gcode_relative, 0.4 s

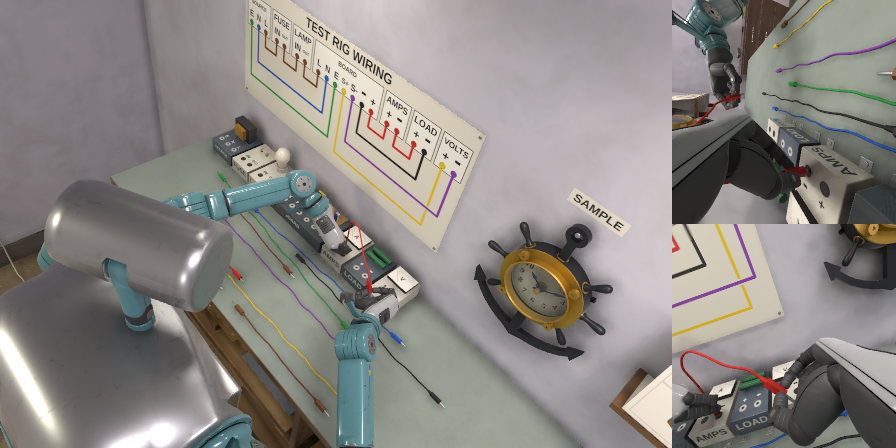R 589 -14 127, 36 78 -51, 91 -42 0, 0, tips 17 35 106, 19 57 108, 6 44 65. L 661 146 75, 55 -15 -82, 28 96 2, 0, tips 15 -35 125, 16 -55 126, 7 -44 69. Base. Camera -49 -419 1136, 52 44 -73, 74 -65 13

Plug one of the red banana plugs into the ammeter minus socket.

T1 G91 G1 X0.0 Y0.0 Z0.0 A0.0 B0.0 C0.0 S0.3
T2 G91 G1 X0.5 Y2.5 Z-4.2 A-0.6 B1.0 C0.0 S0.0
T2 M100 (middle) 0.0 -0.1 -3.0
